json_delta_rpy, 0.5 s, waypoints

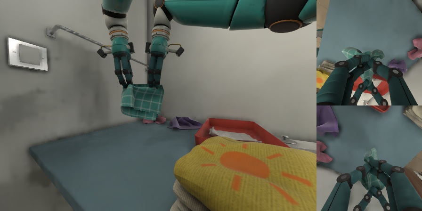R 579 -11 219, 15 13 -98, -98 13 -13, 0, tips 0 -6 146, 12 9 145, -12 7 148. L 585 83 220, 11 -16 -98, 99 -11 13, 0, tips 0 4 144, 12 -5 143, -12 -1 146. Base. Head -3 3. Camera 195 -5 161, 100 -5 -5, -5 -100 0

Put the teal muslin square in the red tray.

{"right": {"position": {"x": 0.0, "y": -1.4, "z": 0.1}, "rotation": {"roll": -0.2, "pitch": 0.0, "yaw": -0.1}, "thumb": {"thumb_x": 0.0, "thumb_y": 31.1, "thumb_z": -21.1}, "index": {"index_x": 0.0, "index_y": -20.5, "index_z": -10.4}, "middle": {"middle_x": 0.0, "middle_y": -28.1, "middle_z": -15.3}}, "left": {"position": {"x": 0.4, "y": 1.2, "z": 0.1}, "rotation": {"roll": 0.1, "pitch": -0.1, "yaw": 0.0}, "thumb": {"thumb_x": 0.0, "thumb_y": -24.4, "thumb_z": -16.6}, "index": {"index_x": 0.0, "index_y": 13.6, "index_z": -7.2}, "middle": {"middle_x": 0.0, "middle_y": 23.4, "middle_z": -14.5}}, "base": {"forward": -1.8, "left": -1.7, "turn_left": -7.7}, "head": {"pan": 0.1, "tilt": 0.1}}
